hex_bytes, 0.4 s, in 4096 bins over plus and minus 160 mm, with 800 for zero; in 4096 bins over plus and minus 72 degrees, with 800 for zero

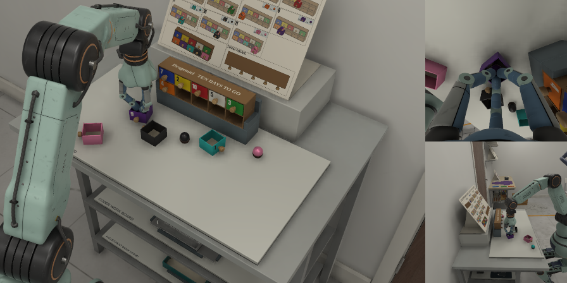R -164 879 1030, 0 100 1, 100 0 6, 3, tips 0 -10 147, 9 5 147, -8 5 146. Base. Camera 1732, 2 70 72, 100 -3 0

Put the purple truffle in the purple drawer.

7FE7FF750800800800F7C800800800800800800800800800800800800
